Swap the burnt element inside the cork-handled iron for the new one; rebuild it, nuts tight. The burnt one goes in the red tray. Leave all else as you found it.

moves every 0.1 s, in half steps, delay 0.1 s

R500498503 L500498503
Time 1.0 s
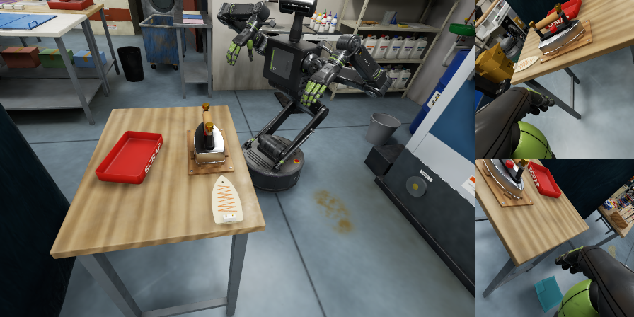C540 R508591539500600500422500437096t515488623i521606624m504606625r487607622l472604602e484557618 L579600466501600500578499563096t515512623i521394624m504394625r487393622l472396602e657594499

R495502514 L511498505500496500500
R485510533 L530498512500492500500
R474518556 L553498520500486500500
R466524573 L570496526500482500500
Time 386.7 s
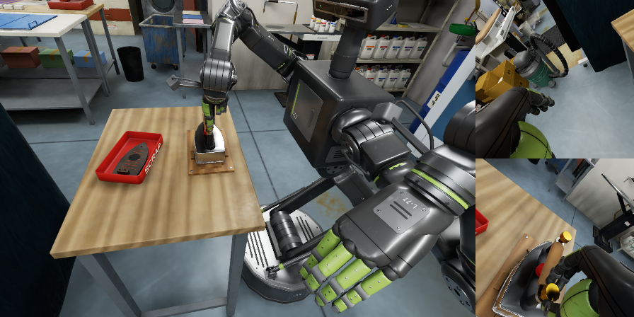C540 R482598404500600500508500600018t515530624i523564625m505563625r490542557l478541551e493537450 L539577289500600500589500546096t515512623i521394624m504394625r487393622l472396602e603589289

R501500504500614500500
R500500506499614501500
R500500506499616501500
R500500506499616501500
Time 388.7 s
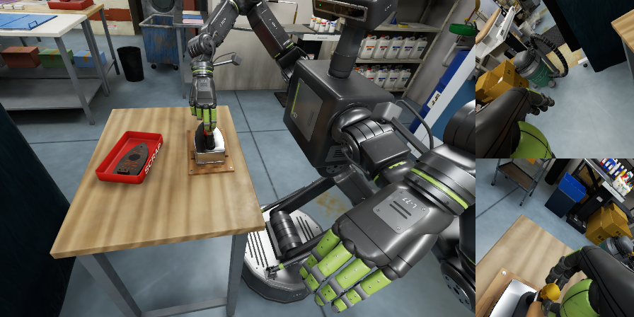C540 R482598405500600501517501402020t515530624i524565625m506564625r490543556l478541551e503524493 L539577288500600500589500546096t515512623i521394624m504394625r487393622l472396602e603589289

R501500504500448500500t500495500i500505500m500505500
R500498503500430500500t500495500i500505500m500505500r500500503l501498502
R499498501500410500500r500500504l500498505
R500500500500394500500r500496505l500499504
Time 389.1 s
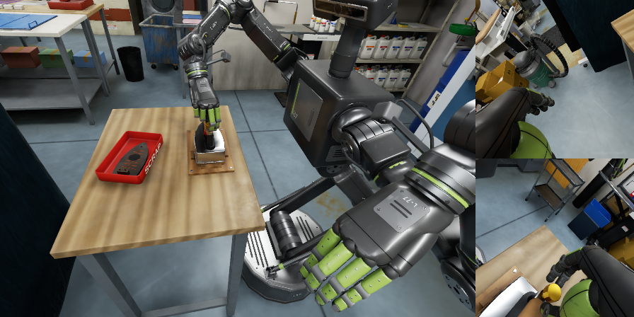C540 R482598405500600500558500419030t515524624i524570626m506570625r490543558l479540552e493534488 L539576289500600500589500546096t515512623i521394624m504394625r487393622l472396602e603589289

R500500500500386500500m501500500r500498505l500500503
R500500500500386500500r500500503
R501498501500386500500r500501503l501500502e488522400
R503498503501384501500r500500502
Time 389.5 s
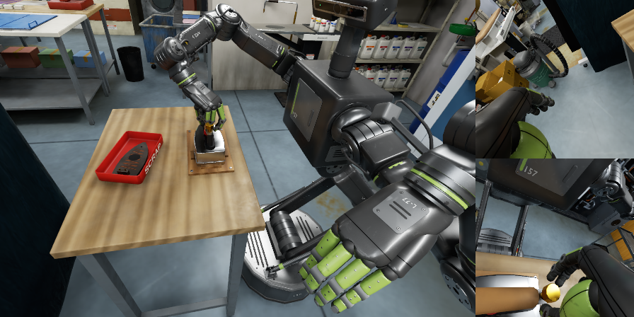C540 R482598404500600499599500489032t515524624i524571626m507570625r490541563l478540556e487543468 L539577288500600500589500546096t515512623i521394624m504394625r487393622l472396602e603589289

R503498503501384501500l500500502
R503500503501384501500r500499501l500500502e512502428
R500498503501386501500r500499501e529472439
R503496503501386501500e537456453
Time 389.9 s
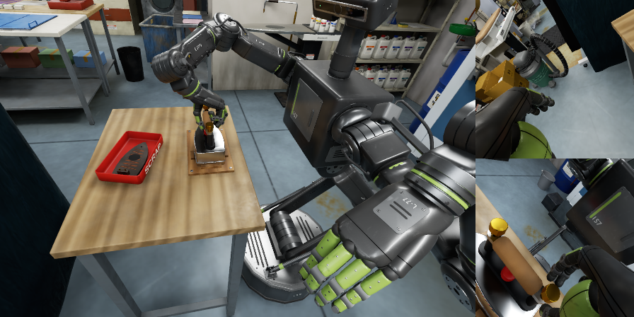C540 R482598404501600499573500569032t515524624i524571626m507570625r490540565l478539559e489542453 L539577288500600500589500546096t515512623i521394624m504394625r487393622l472396602e603589289

R503498503501386501500
R501498504500386503500e520468497
R500498503499384501500e534444508
R501496504500390500500e538438518
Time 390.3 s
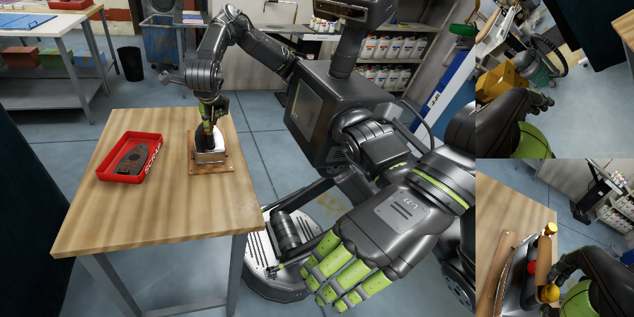C540 R482598404500600500495500600032t515524624i524571626m507570625r490540566l478539559e495533452 L539576288500600500589500546096t515512623i521394624m504394625r487393622l472396602e603589289

R503498503503410500500
R503498503500436500500
R501498501500466500500
hold
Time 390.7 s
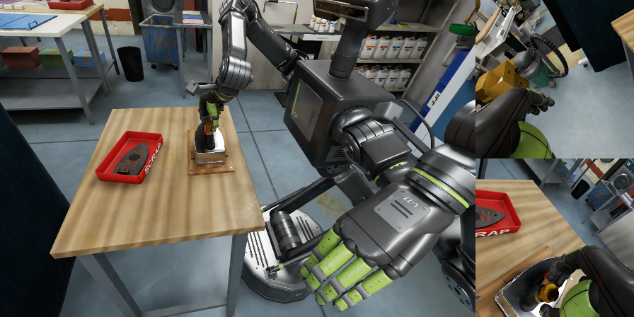C540 R482598405500600500440500580032t515524624i524571626m507570625r490540566l478539559e498528457 L539577289500600500589500546096t515512623i521394624m504394625r487393622l472396602e603589289

hold
hold
R500500503t500505500i500494500m500495500
Rt500510500
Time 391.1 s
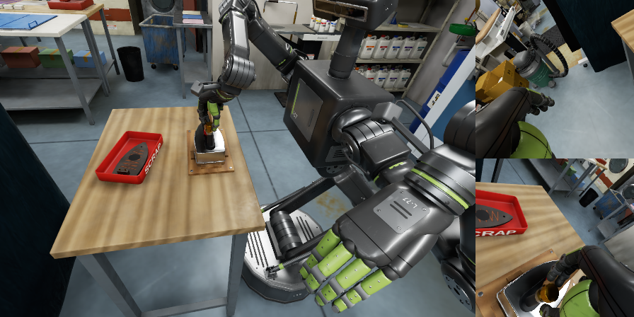C540 R482598404499600501438499579032t515524624i524570626m507570625r490540566l478539559e498528457 L539577288500600500589500546096t515512623i521394624m504394625r487393622l472396602e603589289

Rt500506500i500494500m500495500
Rt500498500i500494500m500495500
Rt500500499i500499500m500498500
Rt501510497i499496498m499497498r500500499
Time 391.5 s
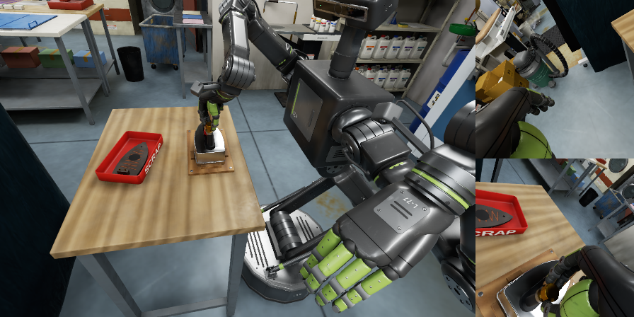C540 R482598404499600501439499579022t515527624i524564626m507564626r490540566l478539559e498528457 L539577289500600500589500546096t515512623i521394624m504394625r487393622l472396602e603589289

Rt502520494i498492497m499494497r500500497l500500498
Rt503526492i498489496m499491496l501500497
Rt503524492r500500497
Ri498488496r500500497l501501498
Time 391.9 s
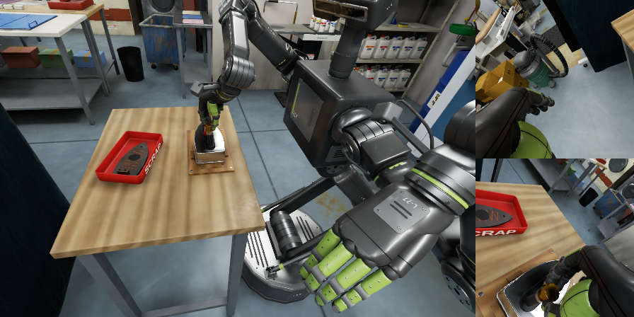C540 R482598404500600501439499579018t515530624i524564625m506562624r490540563l479539557e498528457 L539577288500600500589500546096t515512623i521394624m504394625r487393622l472396602e603589289

Rr500500497l501500498
R500498503499502499500r500500497l500500498
R500498503499508499500r500500497l500500498
R500498503500526500500
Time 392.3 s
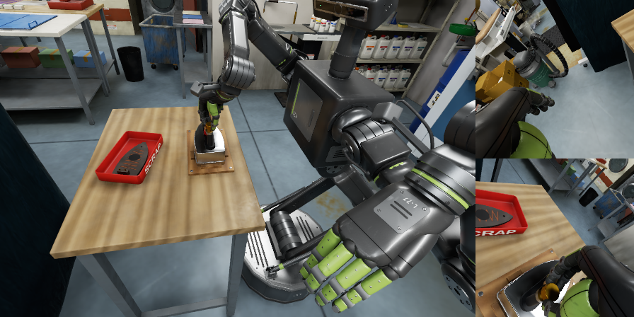C540 R482598404500600500440500580018t515530624i523564625m505562624r490540560l479540554e498528457 L539577289500600500589500546096t515512623i521394624m504394625r487393622l472396602e603589289

R500498503500548500500r500501498l500501498e505504469
R499498501500578500500e490526465
R500498503500602500500e468556472
R499500504500612500500t503522492r499501499l500501499
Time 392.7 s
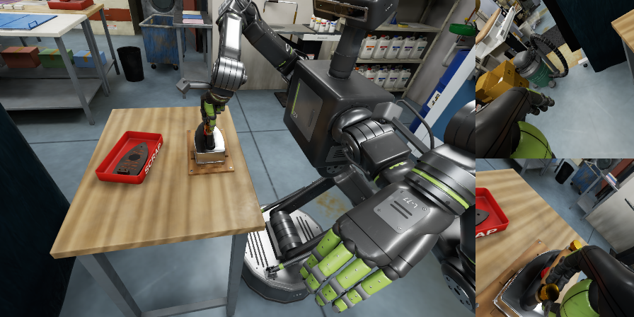C540 R482598404500600500481500598018t514530624i523564625m505562624r491540557l479541552e495534451 L539577288500600500589500546096t515512623i521394624m504394625r487393622l472396602e603589289

R499500504500614500500
R499498504500614500500
R500498506500614500500r500502499
R500500506499614501500
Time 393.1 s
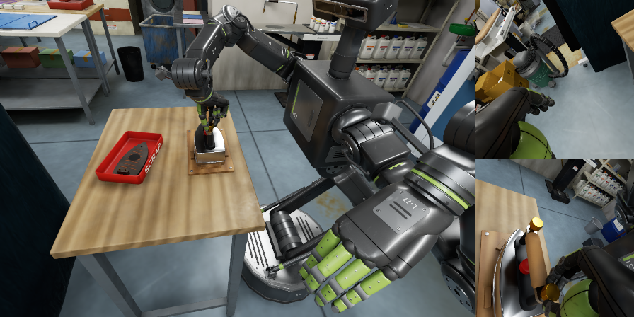C540 R482598404500600500561499579018t514530624i523563625m505562624r490541556l478542551e491540452 L539577288500600500589500546096t515512623i521394624m504394625r487393622l472396602e603589289

R500500506499614501500e481506560
R500500506500614500500
R501500504500614500500
R501498504499604501500
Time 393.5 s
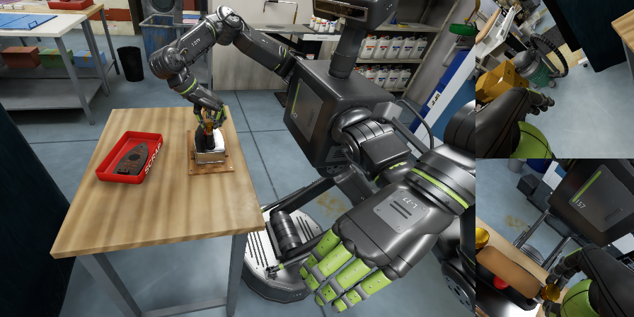C540 R482598404500600501600500506018t513531624i523563625m505563624r490543556l478542551e488539467 L539577289500600500589500546096t515512623i521394624m504394625r487393622l472396602e603589289

R501498504499590501500
R501500504499580501500e524470565
R501500504499576501500
R501500504499570501500
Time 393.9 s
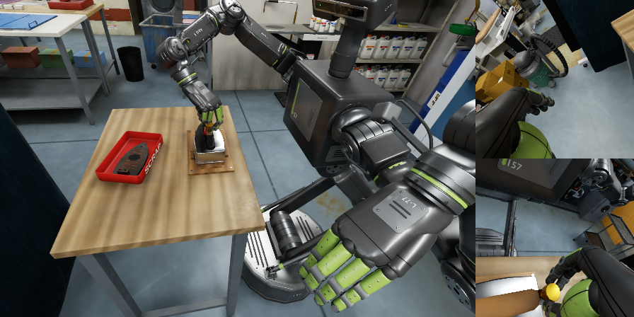C540 R482598404500600501582500443018t513531624i523563625m505563624r490543556l478542551e493534481 L539577289500600500589500546096t515512623i521394624m504394625r487393622l472396602e603589289

R501500504499568501500
R501500504499566501500e530472543
R501500504499564501500
R501500504499560501500e533472529
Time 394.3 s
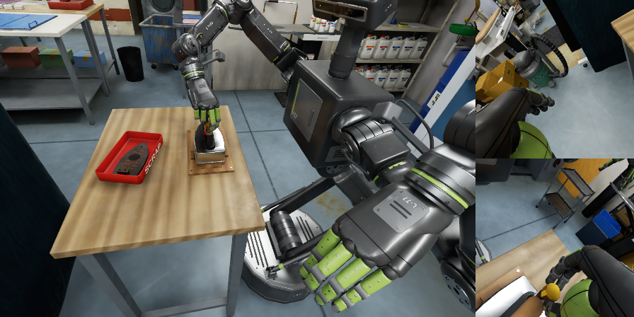C540 R482599404501600501544500410018t513531624i523563625m505563624r490543556l478542551e499527490 L539576289500600500589500546096t515512623i521394624m504394625r487393622l472396602e603589289

R503500503500552503500e531474519
R503498503500532503500
hold
hold
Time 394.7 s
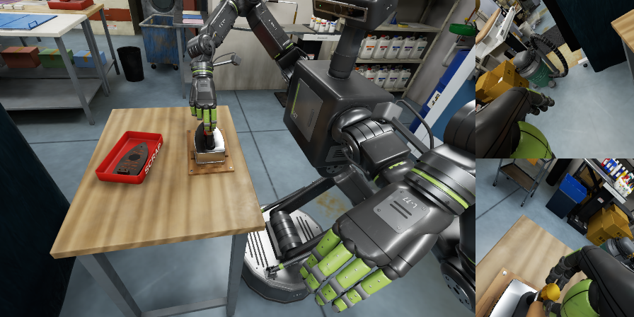C540 R482599405500600500514500401018t513531624i523563625m505563625r490543556l478542551e504524493 L539577289500600500589500546096t515512623i521394624m504394625r487393622l472396602e603589289

Rt504517495i499491497m500493497
R501500501500494500500t501506499i500497499m500498499
R500500503500482500500t500499500i500501500m500501500
R501500504500466500500t500497500i500503500m500503500
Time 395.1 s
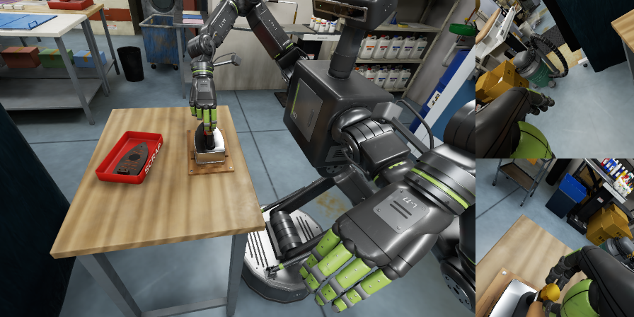C540 R482599405500600500520500402020t513530624i524564625m505564625r490543556l478542551e502525493 L539577289500600500589500546096t515512623i521394624m504394625r487393622l472396602e603589289

R501500501500448500500t500495500i499505500m500505500
R500498503500432500500t501494500i500505500m500506500r500498504l501498502
R499498501500414500500t501496500m501504500r500499504l501497503
R500498500500404500500t501498500r500498507l500498505
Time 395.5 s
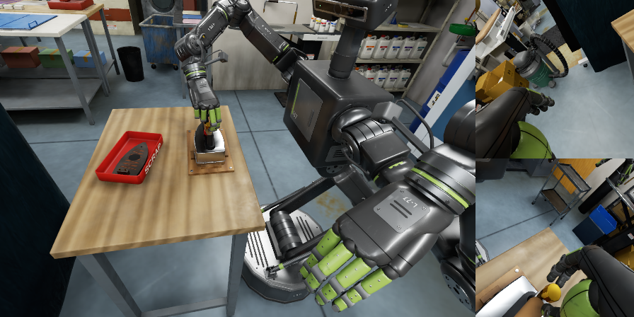C540 R482598405500600500565501424032t514524624i524570625m506570625r490541559l479540553e493535488 L539576289500600500589500546096t515512623i521394624m504394625r487393622l472396602e603589289

R500498500500414500500
R500498503500436500500r500499504l500500503
R501498504500466500500t501500500r500500502
Rr500500502l501500502
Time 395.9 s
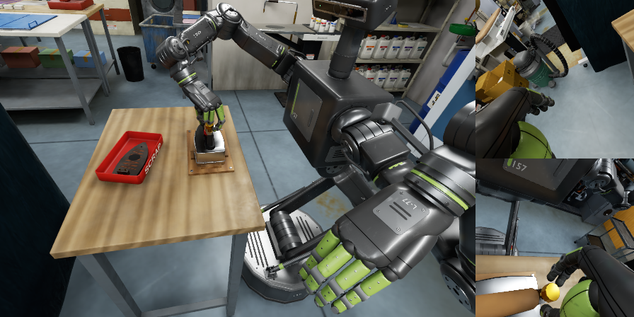C540 R482598404500600500593500462032t514523624i524570625m506571625r490540564l478539557e488541478 L539577288500600500589500546096t515512623i521394624m504394625r487393622l472396602e603589289

hold
Rm500500501l500500502
Rl500500501
hold
R501498501
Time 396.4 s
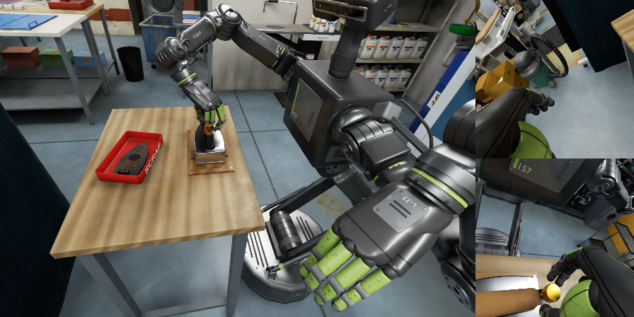C540 R482598404500600500593500463033t515523624i524570625m506571626r490540566l479539559e488541478 L539577289500600500589500546096t515512623i521394624m504394625r487393622l472396602e603589289

R501498501
hold
R501498501
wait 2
Rt500510501i500490500m500494500
hold
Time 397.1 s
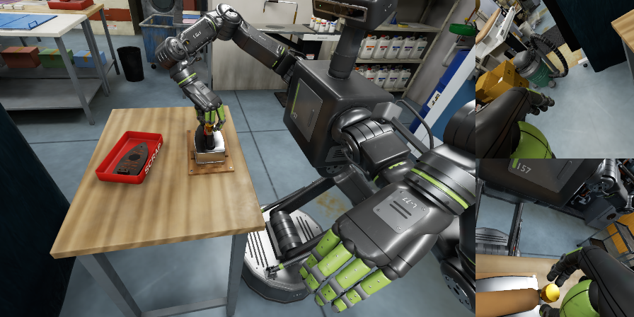C540 R482598404500600500593500462028t515525624i524568626m506569626r490540566l479539559e488541477 L539577289500600500589500546096t515512623i521394624m504394625r487393622l472396602e603589289

Rt500504500i500494500m500494500
Rt500499499i500500499m500494499
Rt501511497i499494498m500496498r500500499l500500499
Rt502521494i498490497m500494497r500500497l501500497
Rm500494497
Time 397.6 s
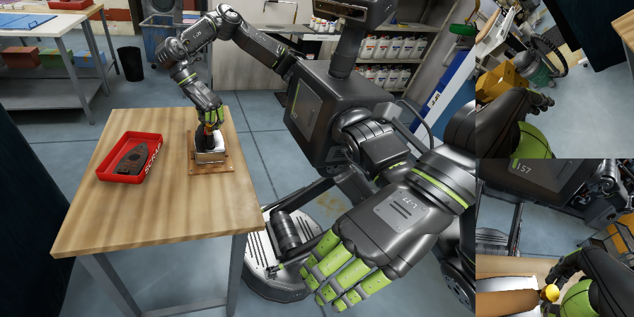C540 R482598404500600500593500463019t515529624i524563625m506563625r490540565l478539559e488541477 L539577288500600500589500546096t515512623i521394624m504394625r487393622l472396602e603589289

Rr500500497l501501497
Rr500500497
Ri498490497m499493497r500500497l500500498
Rr500500497l500500498
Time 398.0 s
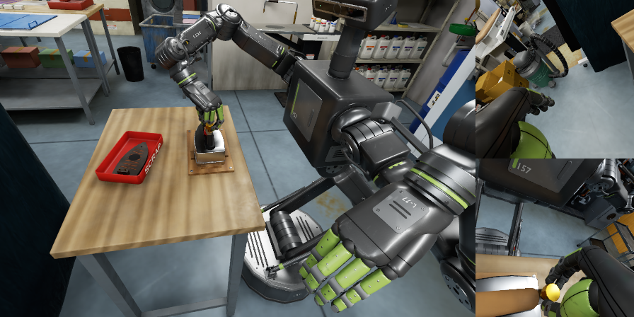C540 R482598404500600500593500462018t515530624i524563625m507564625r490540561l479540555e488541477 L539577289500600500589500546096t515512623i521394624m504394625r487393622l472396602e603589289

R503498503500502500500
R501498501500516500500i499490497r500501497l500501498
R501498501500536500500e513482527
R503498503500550500500
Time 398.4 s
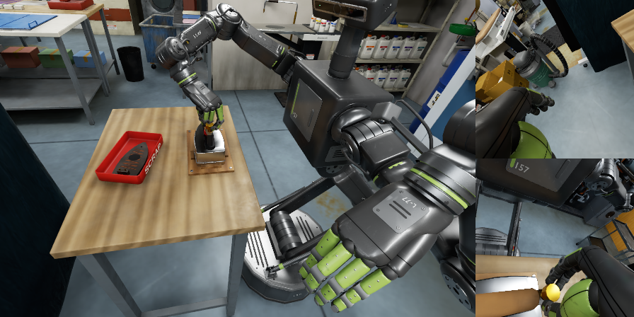C540 R482598404500600500589500455018t514530624i524563625m506563625r490540558l479540553e489539480 L539577289500600500589500546096t515512623i521394624m504394625r487393622l472396602e603589289

R503498503500556500500r499501499l500501499
R501498501499556499500
R501498501497554500500t505518494r500501499l500501499
R501498501499554501500r500502499
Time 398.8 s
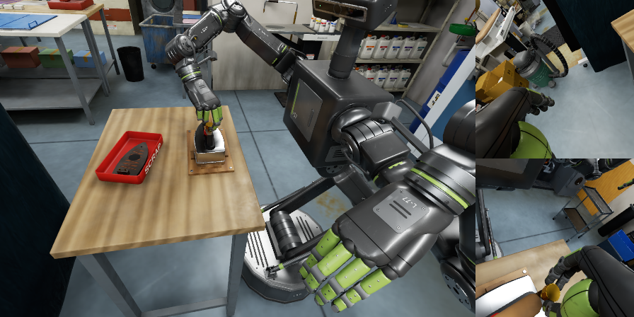C540 R482598404500600500564500423018t513530624i524562625m506563625r490541557l478541551e493534489 L539577289500600500589500546096t515512623i521394624m504394625r487393622l472396602e603589289

R501498501500554500500
R501498501500554500500
R501498501500554500500t506520494
R500498503499542501500t506522493i498489497m500492497
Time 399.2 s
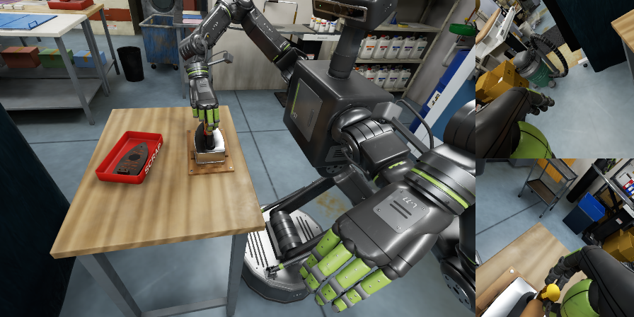C540 R482598404500600501528501404018t512530624i524562625m506564625r490543556l478542551e501527493 L539577289500600500589500546096t515512623i521394624m504394625r487393622l472396602e603589289

R500498503499522501500t507524491i497488496m500491496
Rt508525491m500490496
hold
hold
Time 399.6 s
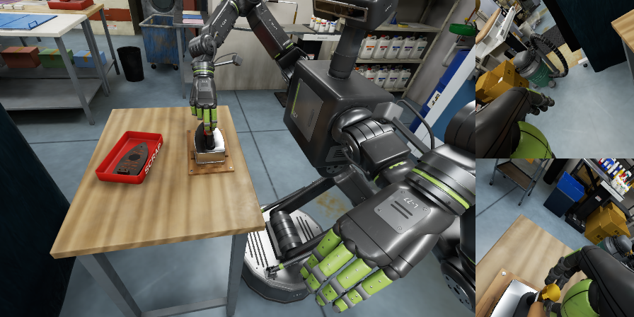C540 R482598405500600500514500401017t512531624i524562625m506564625r490543556l478542551e503524493 L539577289500600500589500546096t515512623i521394624m504394625r487393622l472396602e603589289

R500498500500498500500t504513497i499494498m500495498
R500498500500494500500t499500500i500499500m500499500
R499498501500482500500t500498500i500502500m500502500
R500498503500468500500t500497500i500505500m500504500
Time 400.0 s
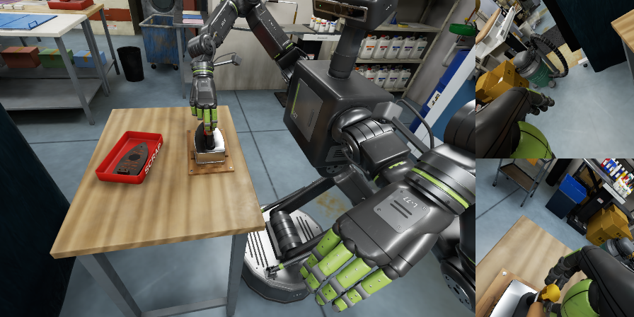C540 R482598404500600500520500402021t511528625i525563626m506565625r490543556l478542551e502526493 L539577289500600500589500546096t515512623i521394624m504394625r487393622l472396602e603589289

R500500503500448500500t502494500i500508500m500507500r500499502l500499501
R499500501500432500500t503494500i499507500r500497503l500500503
R499500501500414500500t503497500i499503500m500502500r500499505l500499503e454546450
R499498501500404500500r500499503l501498506
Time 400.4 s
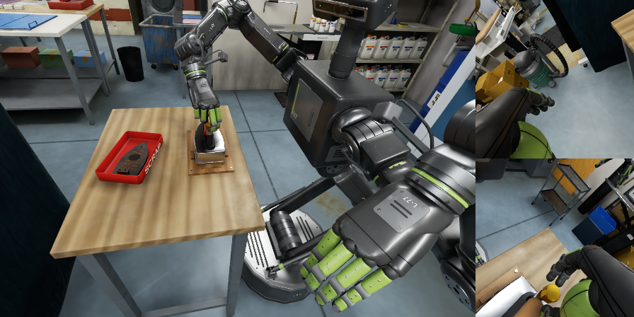C540 R482598404500600500565500424034t514522625i524571625m506571625r490541559l478541553e493535488 L539577289500600500589500546096t515512623i521394624m504394625r487393622l472396602e603589289

R501498501500416500500r500500502
R503498503500438500500r500500502l500500503
R501498504500466500500r500500502l500500502
Rr500500502
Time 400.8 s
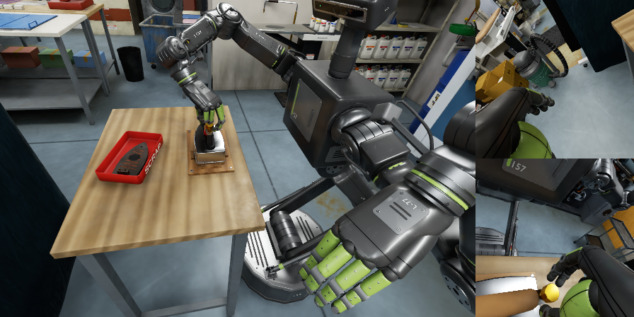C540 R482598404500600499593500462033t515523625i524570625m506571625r490541562l478540558e488541478 L539577288500600500589500546096t515512623i521394624m504394625r487393622l472396602e603589289

Rr500500502
Rr500500502
Rt500506500i500495500m500494500r500499503
Rm500490500
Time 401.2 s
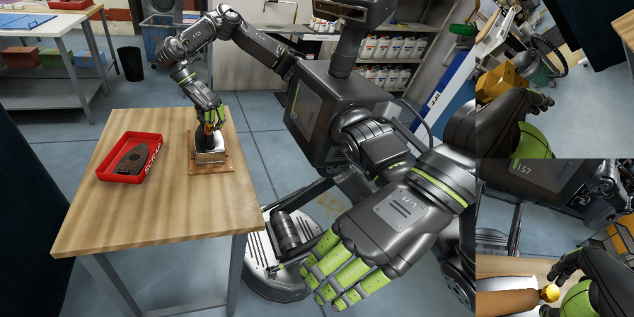C540 R482598404500600500593500463030t515524625i524569626m506569625r490540565l478539559e488541478 L539577289500600500589500546096t515512623i521394624m504394625r487393622l472396602e603589289

Rt500505500i500495500m500495500r500500501
Rt500505500i500494500m500498500
Rt500501500i500499500
Rt501510497i499496498m500494497r500500499l501500499
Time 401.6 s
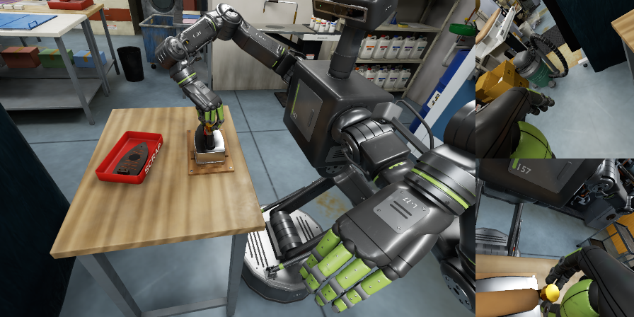C540 R482598404500600500593500463020t515529625i524564625m506564625r490540566l479539559e488541478 L539577289500600500589500546096t515512623i521394624m504394625r487393622l472396602e603589289

Rt502518494i499492497m500490496r500500497l501500497
Rt502524491i498489496m500487495
R503498503t502522492r500500497l501500497
Rt502522492i498489497m499487495r500500497
Rr500500497l500500498
R501498501500502500500t502523492r500500497l500500498
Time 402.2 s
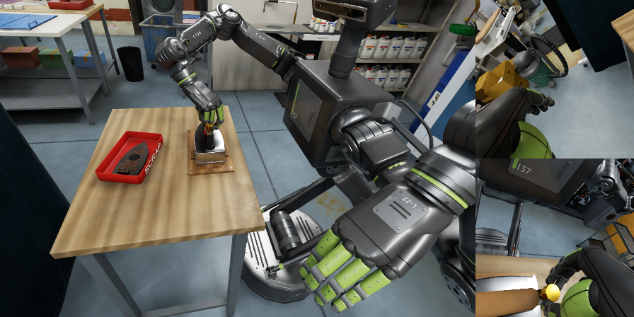C540 R482598404500600500593500463018t515530624i523563625m506563625r490540561l479539555e488541478 L539577289500600500589500546096t515512623i521394624m504394625r487393622l472396602e603589289

R501498501500506500500
R501498501500526500500r500501497l500501498
R501498501500546500500
R503498503500554500500
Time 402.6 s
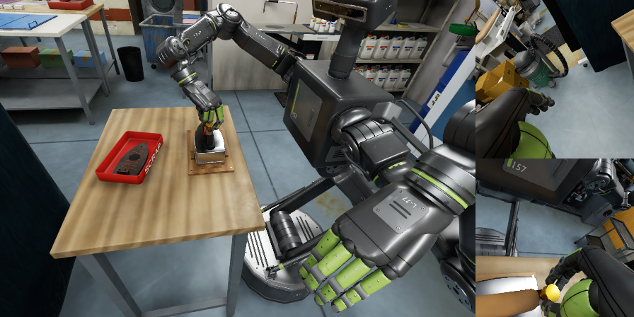C540 R482598404500600500587500450017t513530624i524562625m505563625r490540558l479540553e489539482 L539577289500600500589500546096t515512623i521394624m504394625r487393622l472396602e603589289

R501498501500554500500t505523492r499501499l500501499
R501500501500554500500
R500500500499554501500
R499500501499554501500t508523492r500501499l500501499e533462526
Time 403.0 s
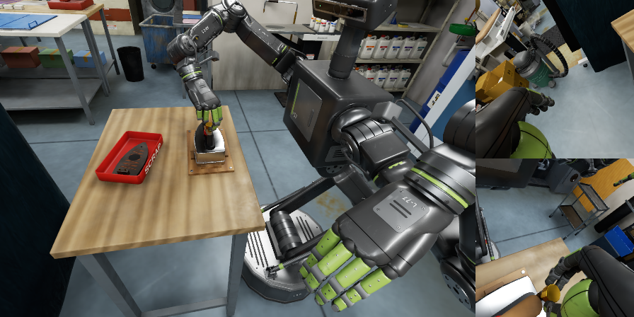C540 R482598404500600500560500420017t511530624i524562625m506563625r490541557l478541552e494534490 L539577289500600500589500546096t515512623i521394624m504394625r487393622l472396602e603589289

R500498503500556500500
R500498503500556500500
R500500503500552500500t511523492r500501499
R500498503500532500500
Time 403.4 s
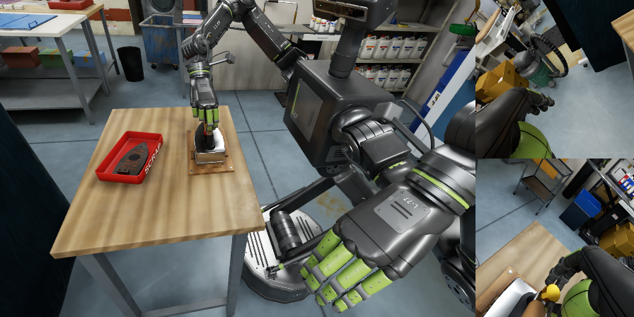C540 R482598404500600500524500403017t509531624i524562625m506563625r490542556l478542551e502525493 L539577288500600500589500546096t515512623i521394624m504394625r487393622l472396602e603589289

hold
Rt513523492
hold
Rt511518495i498492497m500490496
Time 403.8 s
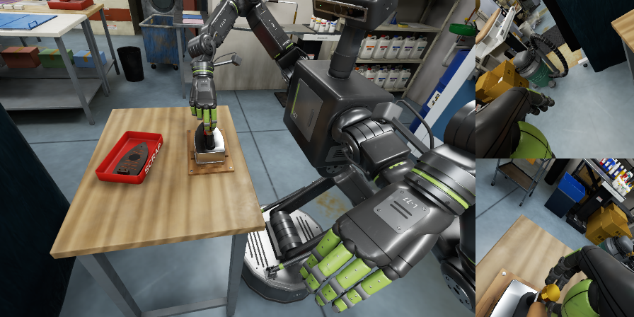C540 R482598404500600500515500401017t510531624i524562625m506563625r490543556l478542551e503524493 L539577289500600500589500546096t515512623i521394624m504394625r487393622l472396602e603589289

Rt504506499i499497499m500497499
R501500501500496500500t500499500i500501500m500501500
R501500501500482500500t500497500i500503500m500503500
R500500503500468500500t500495500i500505500m500505500
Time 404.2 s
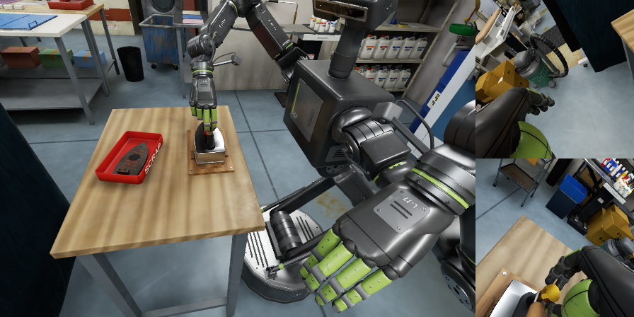C540 R482598404500600500521500402021t509528624i524564625m506565626r490543556l478542551e501526493 L539577289500600500589500546096t515512623i521394624m504394625r487393622l472396602e603589289

R500500503500450500500t503494500i500507500m500507500r500498504l500498503
R500498503500432500500t504496500i500505500m500505500r500499503l500499503
R499498501500414500500t504498500r500498506l501498505
R499498501500404500500t503500500m501500499r500499504l501499503
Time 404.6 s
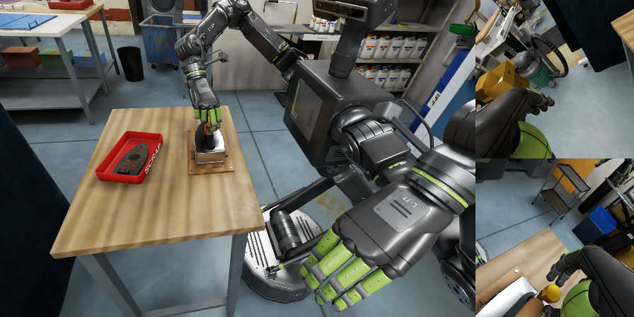C540 R482598405500600500565500424033t513523624i524570625m506571626r490541560l478541554e492536488 L539576289500600500589500546096t515512623i521394624m504394625r487393622l472396602e603589289

R500498500500416500500m501499500l501498503
R501498501500436500500r500500502l501499503
R503498503500466500500r500500502
Rr500500502l500500502
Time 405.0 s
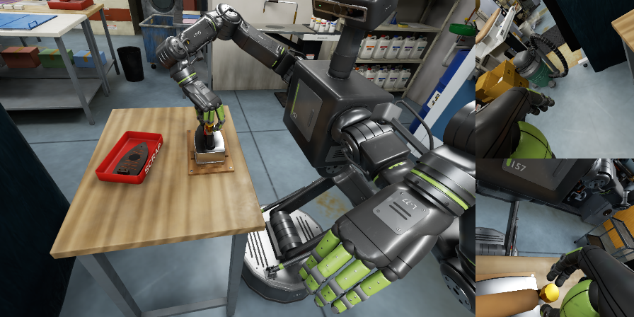C540 R482598404500600500593500462032t514523624i524570625m507570625r490540564l479539558e487541478 L539577288500600500589500546096t515512623i521394624m504394625r487393622l472396602e603589289

Rr500500502
R501500504500500500500r500500502l500500501
Rt501500501
Rt501504501i500495501m500495500
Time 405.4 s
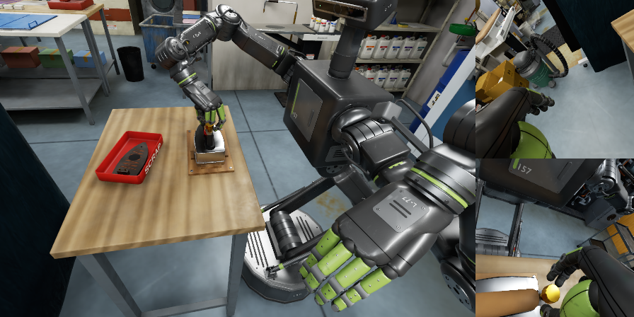C540 R482598404500600500593500463032t514523624i524570625m507570625r490540566l479539559e487542478 L539577289500600500589500546096t515512623i521394624m504394625r487393622l472396602e603589289

Rt501510500i500490500
R500498503t500506500i499494500m500494500
Rt500501500i499495500m500494500
Rt500505499i499497499m500498499
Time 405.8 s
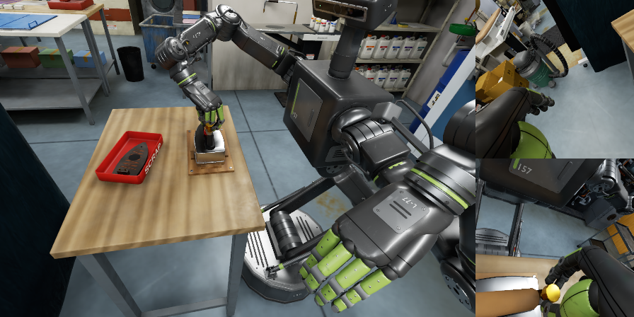C540 R482598404500600500593500463021t515528625i524563626m507564626r490540566l479539559e487542478 L539577289500600500589500546096t515512623i521394624m504394625r487393622l472396602e603589289

Rt501515496i499492498m499494497r500500498l500501498
Rt502519494i499491497m499493496r500500497l501500497
Rt502517494r500500497l501501497
Rt502518495i498490497m500492497r500500497l501501497
Rr500500497
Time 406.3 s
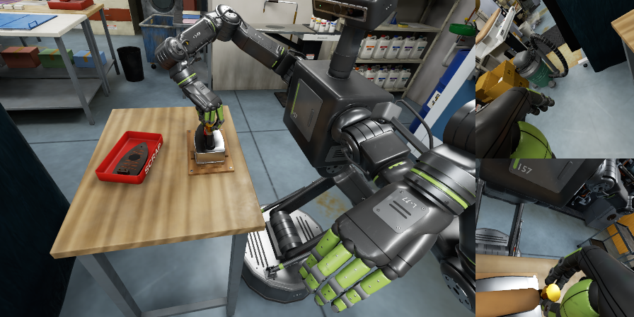C540 R482598404500600500593500463018t515530624i524562626m506564625r490540562l479540556e487542478 L539577289500600500589500546096t515512623i521394624m504394625r487393622l472396602e603589289

Rr500500497l500500498
R501498501500502500500
R501498501500508500500r500501497l500500498
R501498501500526500500
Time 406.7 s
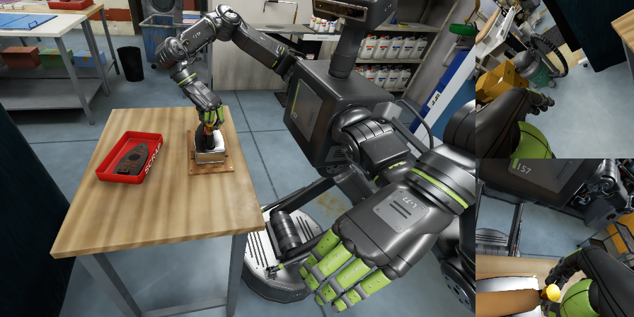C540 R482598404500600500592500461018t515530625i524562626m506564625r490540559l479540554e487541478 L539577289500600500589500546096t515512623i521394624m504394625r487393622l472396602e603589289

R500498503500546500500t502519494m500491497r500501498l500501498
R500498503499554501500t503521493i498489496m499490496r499501498e519476541
R500498500499554501500t506523492i498488496m499488495
R500498500500554500500t508524491i498488496r500501499l500501499
